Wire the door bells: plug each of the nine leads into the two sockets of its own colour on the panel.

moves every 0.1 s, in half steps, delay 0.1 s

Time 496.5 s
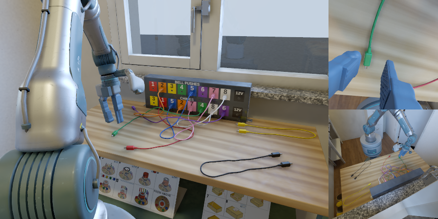C525 R451610452516596479591477466034e448492387

R493516498
hold
hold
R500496497500500500500
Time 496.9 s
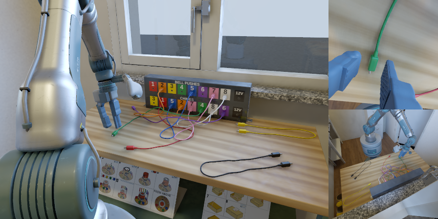C525 R450614452517596480592477469034e446493389

R500506497500500500483
R499522496
R499530496498502501500
R499526498
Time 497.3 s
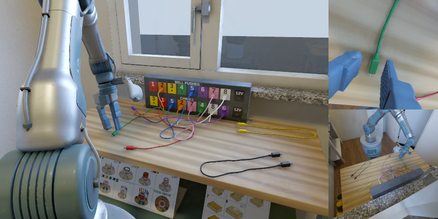C525 R449617451517596480592477469026e446494389

R499518498
R500514497
R500508497
hold
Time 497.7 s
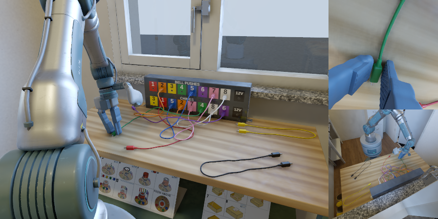C525 R449621451516596479592477469017e446497392

R502504499502500499483
hold
hold
hold
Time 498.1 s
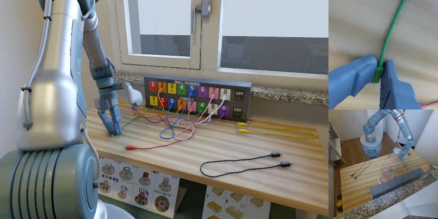C525 R449621451517596480592477469011e446497392

R502496499
R500486497
R500470497
R500454497
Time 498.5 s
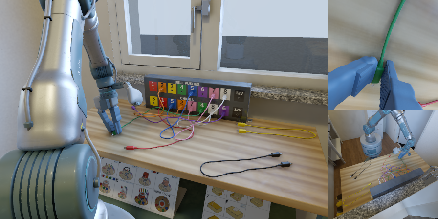C525 R449619452517596479592477469011e446496392

R500460497
R500478497
hold
hold
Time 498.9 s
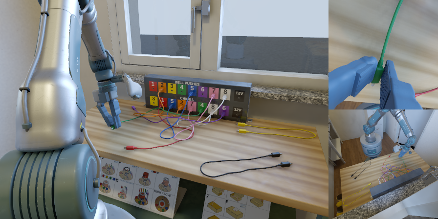C525 R449613452517596480592477469011e446493389

hold
R507470499500508500500
R517446504501518502500
R534444513500536503500
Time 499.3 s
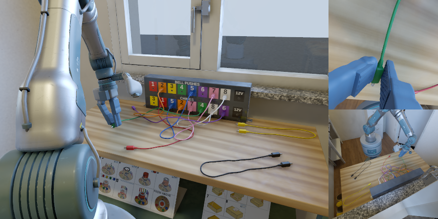C525 R450610452516596479591477465011e447493388

R548460520500554503500
R553472524500564503500
R549476522501566502500
R544476518503566500500
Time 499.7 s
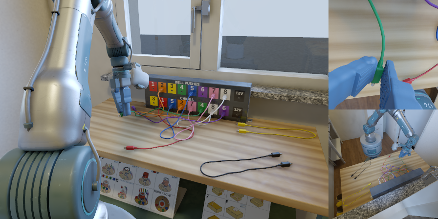C525 R460602457505597475570479432011e454493388

R541478518503564500500
R539478519501564502500
R538480518501566502500
R537480516501566502500
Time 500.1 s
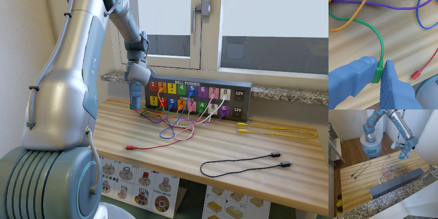C525 R469598461493597477530480407011e462495390

R535480518503566500500
R535482518503566500500
R537482519503566500500
R535480518503566500500
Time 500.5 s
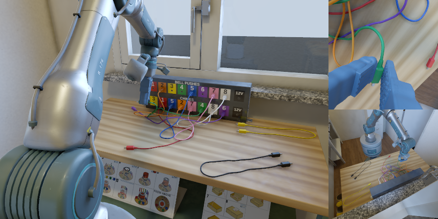C525 R476595465483597484482481403011e468495389

R535480518503564500500
R538480518502564499500
R538482518502566499500
R538482518503566497500
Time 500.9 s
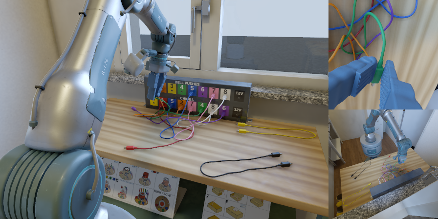C525 R484591470478597495439482423011e473494387

R539480519503566497500
R541480521502566499500
R543480521502566499500
R546486522502566499500
